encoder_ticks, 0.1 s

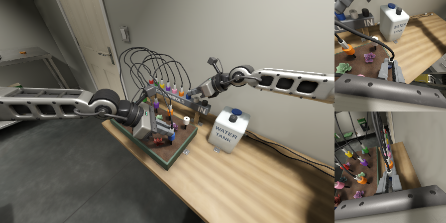R joints 95 47 -101 93 -79 30 -10, 589 -109 160, 51 61 -60, 77 -64 0, 11. L joints 94 46 -103 123 -88 30 -6, 385 -5 133, 14 -76 -64, -98 -18 0, 12. Torso joints 413. Base. Head 0 40. Camera 125 0 436, 76 0 -64, 0 -100 0
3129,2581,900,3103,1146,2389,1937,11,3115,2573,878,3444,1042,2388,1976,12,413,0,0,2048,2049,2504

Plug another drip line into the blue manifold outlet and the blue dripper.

3131,2582,902,3105,1147,2391,1939,0,3117,2575,880,3446,1043,2388,1978,0,414,0,0,2048,2050,2504
